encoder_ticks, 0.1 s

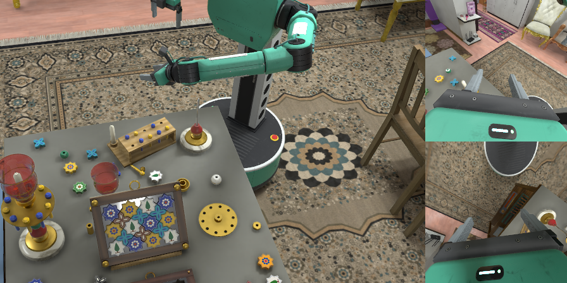R joints 111 59 -80 136 -62 101 -99, 354 -229 1127, 0 0 -100, 0 100 0, 110. L joints 109 21 -110 76 -14 47 -72, 671 -73 1137, -7 -86 -50, -100 9 -1, 61. Torso joints 608. Base. Camera 1722 771 2298, -58 -31 -75, -54 84 7
3312,2720,1143,3599,1347,3195,922,110,3283,2292,799,2913,1884,2582,1230,61,608,0,0,2048

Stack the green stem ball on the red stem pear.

3311,2717,1142,3597,1346,3195,922,110,3281,2292,800,2911,1885,2585,1229,61,608,6,-50,2091
